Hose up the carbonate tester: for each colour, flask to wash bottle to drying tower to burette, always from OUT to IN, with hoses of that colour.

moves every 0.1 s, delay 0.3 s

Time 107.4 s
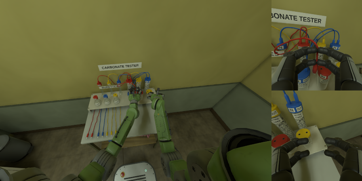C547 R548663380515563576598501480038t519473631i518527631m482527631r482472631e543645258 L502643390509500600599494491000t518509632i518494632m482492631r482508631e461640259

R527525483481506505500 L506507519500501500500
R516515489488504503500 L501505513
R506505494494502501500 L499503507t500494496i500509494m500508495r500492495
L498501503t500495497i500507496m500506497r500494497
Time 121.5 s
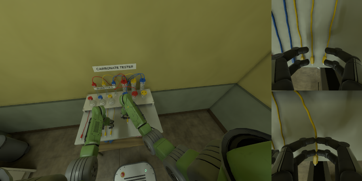C547 R481690346499600500599501513000t519490632i518506632m482506632r482490632e522634280 L438698325499600500599501512039t518527631i518473631m482473631r482527630e445622249

L501499499
hold
hold
hold
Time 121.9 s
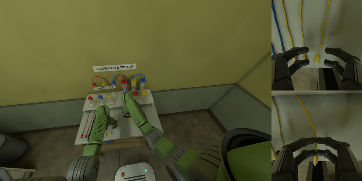C547 R483689347500600500599500513000t519490632i518506632m482506632r482490632e523634281 L441699325500600499599500512039t518527631i518473631m482473631r482527630e446622249

hold
R501499499
R502500499 L501499499
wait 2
R501499499 L501500499
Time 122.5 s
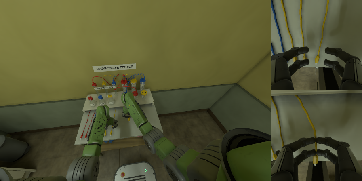C547 R483689347500600500599500513000t519490632i518506632m482506632r482490632e523634281 L442699325500600500599500512039t518527631i518473631m482473631r482527630e446622249

hold
L501501499501501500500t500495500i500505500m500505500r500495500
L502504499501504500500
L504509498500507500500i500505500m500505500
L506514499500510500500t500498500i500505500m500505500r500495500
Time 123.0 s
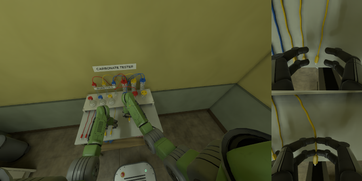C547 R483689347500600500599500513000t519490632i518506632m482506632r482490632e523634281 L442699325500600500599500512038t518527631i518473631m482473631r482527630e446622249

L506518499501510500500t500498500i500505500m500505500r500495500
L504518499501508500500i500505500m500505500r500495500
L502515499500505500500t500497500i500505500m500505500r500495500
L502511499t500496500i500505500m500505500r500495500
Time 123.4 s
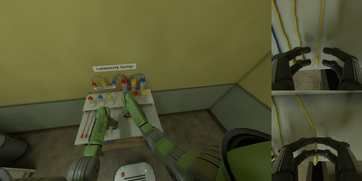C547 R483689347500600500599500513000t519490632i518506632m482506632r482490632e523634281 L443704325500600500600500501027t518522631i518479631m482479631r482521630e446624249

L501507499t500496500i500505500m500505500r500495500
Lt500496500i500505500m500505500r500495500
Lt500496500i500505500m500505500r500495500
Lt500496500i500505500m500505500r500495500
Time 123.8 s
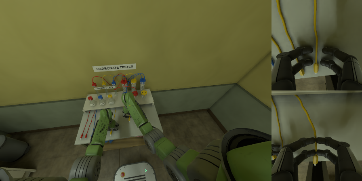C547 R483689347500600500599500513000t519490632i518506632m482506632r482490632e523634281 L444709325500600500600500495017t518518631i518485631m482485630r482515630e446626250

Lt500496500i500505500m500505500r500496500
L500502498t500496500i500505500m500504500r500496500
L500501498t500496500i500505500m500505500r500495500
L500499498t500496500i500505500
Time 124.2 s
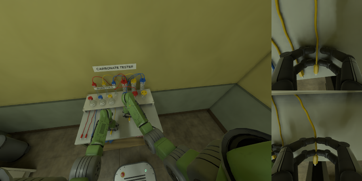C547 R483689347500600500599500513000t519490632i518506632m482506632r482490632e523634281 L444710325500600500600500495007t518513630i518491630m482491630r482510630e446626251

L500492498t500495500i500505500m500505500r500495500
L500482499i500506499m500501499r500500499
R501498500501500500500 L499469505501499500500t500498499i500503498m500503498r500497498
R501496501502500500500e500501500 L499459512503499500500t500496497i500507496m500507496r500493496e500484504
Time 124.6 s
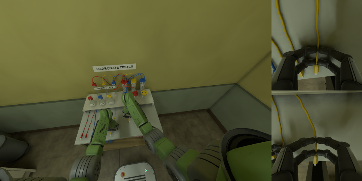C547 R483689347500600500599500513000t519490632i518506632m482506632r482490632e523634281 L444709325500600500600500495000t518510631i518494632m482492632r482509632e446626250

R501492505507501500500 L497457521507497500500t500494496i500509494m500510495r500490495
R502486512514502501500 L495459530514494500500t500494496r500490495
R503480517521503501500 L493463535521491501500t500496497i500507496m500507497r500493497
R504476521526504501500 L493467536525489501500
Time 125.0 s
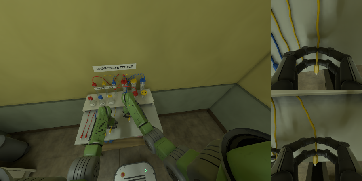C547 R483688348500600502599500513000t519490632i518506632m482506632r482490632e523635280 L444696328500600503600500496000t518510632i518494632m482492632r482509631e446620250

R504474523528505501500 L494470537528489502500t500495497i500508495m500508496r500492496
R503474524528505500500 L494471538529489504500m500509495r500491495
R503472526528504500500 L494471536528489505500t500494496i500509494
R503470528528504499500m500489493 L493471534527490505500t500493496i500510494m500510494r500490494
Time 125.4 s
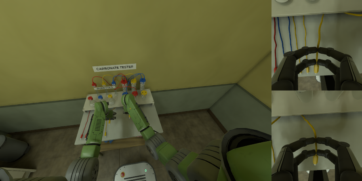C547 R484680356499594533600498508000t519490632i518506632m482506632r482490632e526639272 L440681344497594533600500509000t518510632i518494632m482492632r482509632e446622245

R504465533527504499500 L494472529527492506500t501493495i500511493m500511493r500489493
R505459538526503498500 L494471523526494507500
R505454541525503498500 L495471517524496507500r500489494
R505453543524503498500 L495471515523497507500
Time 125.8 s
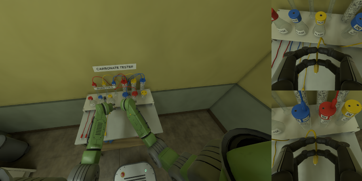C547 R485668369503575566600496500000t519490632i518505632m482506632r482490632e528642268 L437669360484575564597500524000t518510632i518494632m482492632r482508632e447627242

R505453545524503497500 L495472514523498507500
R505453546524503497500 L495473514523498507500
R504461546522502497500 L495478513520498507500
R502471545520501497500 L496484511517499506500
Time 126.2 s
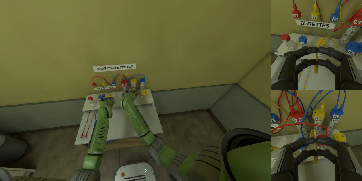C547 R487648387508548588600494494000t519490632i518505632m482506632r482490632e525640273 L434656368473548584595500530000t519510632i518494632m482492632r482508631e447631238

R501482545518500498500 L497491509513499504500
R500490544516500498500 L498497508510499503500t500493496i500510494m500510495r500490495
R500495538512499499500 L498499507508500503500t500495497i500507495m500507496r500493496
R499497529509499499500 L499500505507500502500t500496498i500506497m500506497r500494497
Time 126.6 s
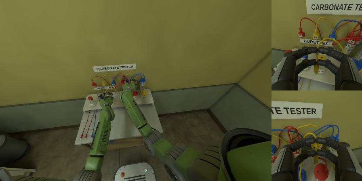C547 R488633407512519597599493489000t519490632i518506632m482506632r482490632e521635283 L432647374469521593595500532000t519510631i518494632m482493632r482508631e447636239

R501498518506499499500 L499500503505500502500
R501499510504500500500 L500500502504500502500i500506496
R501499504502500500500 L500499501503500501500
R501498501 L500499500
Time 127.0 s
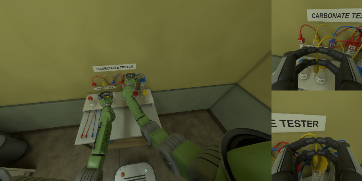C547 R488630421511503599599493489000t519490632i518506632m482506632r482490632e518630292 L431647377468510594595500532000t519510632i518494632m482492632r482508632e448639240

R501499500 L500499500501500500500
R501499500
hold
hold
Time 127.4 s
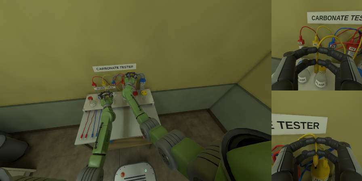C547 R488630424511500599599492489000t519490632i518506632m482506632r482490632e518629293 L431647378468507594595500532000t519510632i518494632m482492632r482508632e448641241

hold
hold
hold
R501498499
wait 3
R501500496503500499500
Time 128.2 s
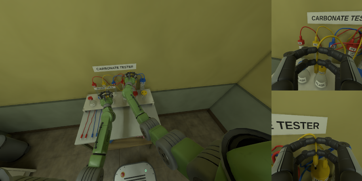C547 R488630424511501599599492489000t519490632i518506632m482506632r482490632e518628293 L431647378468506594595500532000t519510632i518494632m482492632r482508632e448641241

R500502494505500497500
R500505494506499497500
R500505496505499497500
R500506499
R501506502
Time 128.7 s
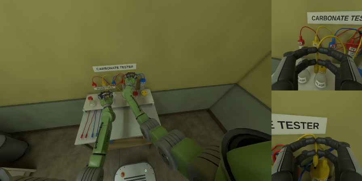C547 R488631423511496599599490489000t519490632i518506632m482506632r482490632e518630292 L431647378468506594595500532000t519510632i518494632m482492632r482508632e448641241

R501506503
R502507502
R501505500
R501505498
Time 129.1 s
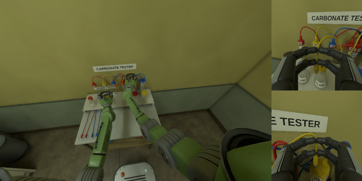C547 R487633423510492599599489489000t519490632i518506632m482506632r482490632e518629293 L431647378468506594595500532000t519510632i518494632m482492632r482508632e448641241

hold
hold
hold
R502513498t500512492i500483488m500483488r500517489
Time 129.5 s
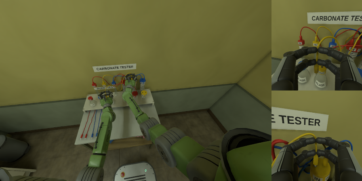C547 R487634424510492599599489489000t519490632i518506632m482506632r482490632e518629294 L431647378468506594595500532000t519510632i518494632m482492632r482508632e448641242

R502521497t500517487i500476480m500476481r500524482
R502526496t500518486i500474478m500474479r500526480
R503528497
R504532498
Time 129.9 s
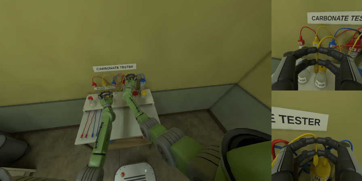C547 R487635424510491599599489489000t519490632i518506632m482506632r482491631e517628295 L431647378468506594595500532000t519510632i518494632m482492632r482508632e448641242

R504531498498500499500
R503531497
R503531497
hold
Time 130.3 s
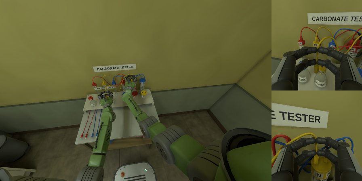C547 R487637425510489599599490489000t519491632i518506632m482506632r482491631e516626299 L431647379468506594595500532000t519510632i518494632m482492632r482508632e447641244

L500502504
R504529497
R503520498
R502509498m500474479
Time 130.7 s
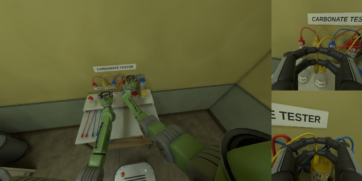C546 R487637426510489599599490489000t519491632i518506632m482506632r482492631e516626299 L431646379468506594595500532000t519510632i518494632m482492632r482508632e447641244

R502501498
R501495499
R501494498
hold
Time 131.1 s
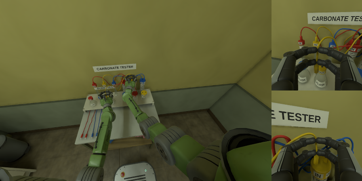C547 R487637424510492599599489489000t519491632i518506632m482505631r482492631e517628295 L431647378468506594595500532000t519510632i518494632m482492632r482508632e448641242

Rt500516488i500475481m500477483r500523484
Rt500513491i500480486m500482487r500518488
Ri500481486m500483488r500518489
Ri500480486m500482487r500518488
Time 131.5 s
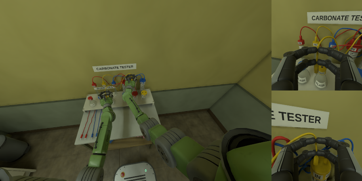C547 R487636423510492599599489489000t519491632i518505632m482504631r482492631e518629293 L431647378468506594595500532000t519510632i518494632m482492632r482508632e448641241

R501497497t500506494i500489491m500491492r500510492
R501497495t500493499i500507497m500508498r500494498
R500497490499500500500t500484500i500520499m500521500r500483500
R500498484498500501500t500482501i500523500m500523500r500481500
R502501474494501503500t500483501i500518501m500518500r500484501 L501499498
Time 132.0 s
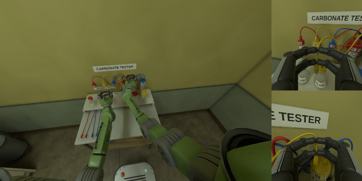C547 R487636422510492599599489489000t519490630i518506631m482506631r482491630e518629293 L431647377468506594595500532000t519510632i518494632m482492632r482508632e448641241

R507501465490501505500t500489500i500508500m500508500r500493500 L504499499
R516503455486501507500t500493499i500502500m500502500r500498500 L515499501500503500500
R526507448484500508500t500497498 L529499504501506500500
R536511450483500507500t500503499 L547499507501509499500
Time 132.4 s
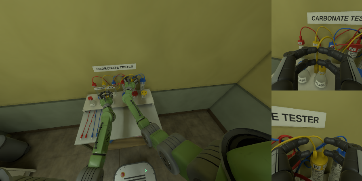C547 R488636413511500599599492489042t519470632i518527631m482527631r482473631e521635284 L431647378468506594595500532000t519510632i518494632m482492632r482508632e448641241

R545514458484502506500t500506500e526516466 L560499509501511499500
R554518472486504504500e523511475 L566499510502512499500
R561522484488505502500e520508481 L568500511502513499500t500495497i500507496m500507496r500493496
R564523491489506502500e518504486 L568499511501513498500i500508495m500508495r500492495
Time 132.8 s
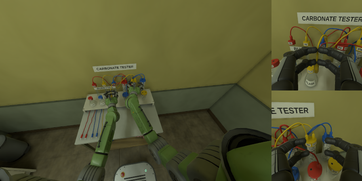C547 R502640394510524597599499490042t519470630i518527631m482528631r482472631e532643268 L449646381478505598598499522000t519510632i518494632m482492632r482508632e449641244

R565524492489507502500e515504490 L567500510501513498500t500494496i500509494m500509495r500491495e507497510
R565523491489507502500 L567499510501513498500i500510494m500510494r500490494e515494520
R564523490489506502500 L567499510501513499500t500493496
R561525488488507502500 L567498510502513499500t500493496i500511494m500511494r500489494
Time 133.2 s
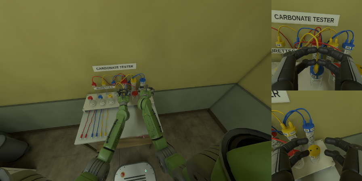C547 R527649389516540590598501483039t519473630i518527631m482527631r482472631e539645261 L477645385496503600600497504000t518510632i518494632m482492632r482508632e454640250

R557529485484507503500 L566500510501513498500
R550532481480508505500 L560501513501512498500i500511493
R546536477476509507500 L552502516501511498500
R542538476474509509500 L535505520500508499500
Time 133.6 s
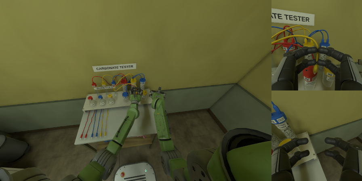C547 R552661384521556580597500474039t519473630i518527631m482527631r482472631e543645260 L505645390513501599599495487000t518510632i518494632m482493632r482508631e461638260

R537535477475508509500 L519507522
R527526482481506507500 L506508519
R517515488488504504500 L502506514500501500500
R507506493 L500503508i500510494m500509495r500490495
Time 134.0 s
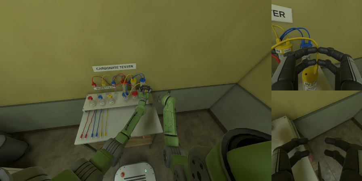C547 R570677374521582553593501463039t519473630i518527631m482527631r482472631e547643266 L522647398524500597597493476000t518510632i518494632m482493632r482508632e469635271

L498501504t500495497i500507496m500507496r500493496
Lt500496497i500506496m500506497r500494497
R499499499500500500500
L499499499
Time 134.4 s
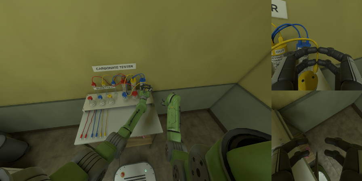C547 R575682370519588544592500460039t519473630i518527631m482527631r482472631e549642268 L523650403525500597597493475000t518510632i518494632m482493632r482508632e471633275

hold
hold
hold
R499498499
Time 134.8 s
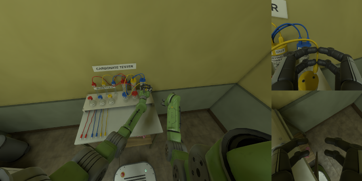C547 R575682371519588543592500460039t519473630i518527631m482527631r482472631e549642269 L522650403525500597597493475000t518510632i518494632m482492632r482508632e471633276

hold
R498498499 L499498498
L498497498
R498499499
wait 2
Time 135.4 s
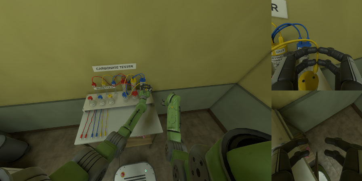C547 R575681371519588544592500460039t519473630i518527631m482527631r482472631e549642269 L522649403525500597597493475000t518510632i518494632m482492632r482508632e471633275

hold
L498500497499500500500
L497502495498500500500
L496504495497500500500
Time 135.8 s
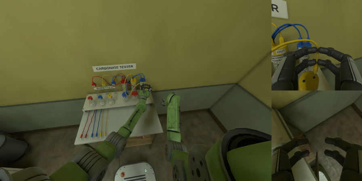C547 R574681371519588544592500460039t519473630i518527631m482527631r482472631e549642269 L522649403525500597597493475000t518510632i518494632m482492632r482508632e471633275

L497505497
L499506500499500499500
L500506502
L500506502
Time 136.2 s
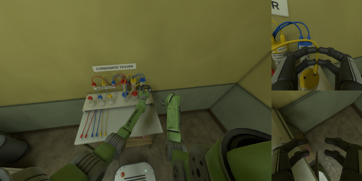C547 R575681371519588544592500460039t519473630i518527631m482527631r482472631e549642269 L521651402525503597597492476000t518510632i518494632m482492632r482508632e470633274

L500505501
L499504499
hold
L498503497t500495497i500507496m500507496r500493496
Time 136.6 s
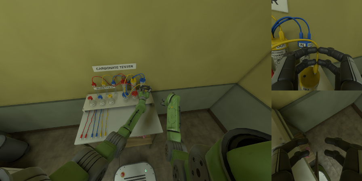C547 R574681371519588544592500460039t519473630i518527631m482527631r482472631e549642269 L522654403525503597597491476000t518510632i518494632m482492632r482508632e471633276

Li500508495m500508495r500492495
Lt500494496i500509495m500509495r500491495
Lt500493496i500510494m500510494r500490495
L499504498t500491495i500513492m500513492r500487493
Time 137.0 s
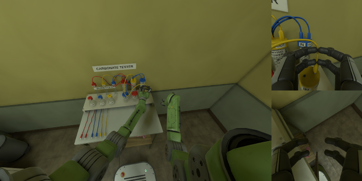C547 R575681371519588544592500460039t519473630i518527631m482527631r482472631e549642269 L522654403525503597597491476000t518510632i518494632m482492632r482508632e471633277

L498510497t500486491i500520486m500520486r500480487
L497518497499500501500t500482487i500526479m500525480r500475480
L496523496m500526479
L497525495m500525480
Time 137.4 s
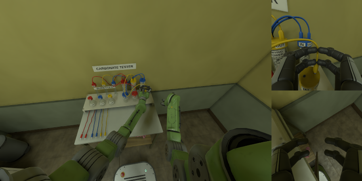C547 R575681371519588544592500460039t519473630i518527631m482527631r482472631e549642269 L522654403525502597597491476000t518509632i518494632m482493632r482508631e471632277

L497528495r500474480
L497530494
L497527495r500474481
hold
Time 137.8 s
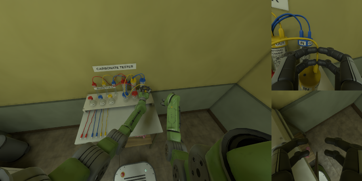C547 R575681372519588544592500460039t519473630i518527631m482527631r482472631e549642271 L521657405524501597597491476000t518509631i518494632m482493631r482508631e472631281

hold
L498517496
L498507497
L499500497
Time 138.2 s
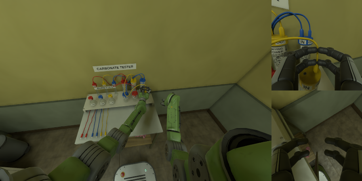C547 R575681372519588544592500460039t519473630i518527631m482527631r482472631e549642272 L522657406524501597597491476000t518509631i518494632m482493631r482508631e473630282

L499494497
L499494497
hold
hold
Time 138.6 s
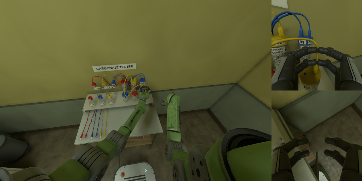C547 R574682371519588543592500460039t519473630i518527631m482527631r482472631e549642269 L521656403525504597597492476000t518509631i518494632m482493631r482508631e471632277

L499495497
hold
hold
L498496497i500525479r500475481
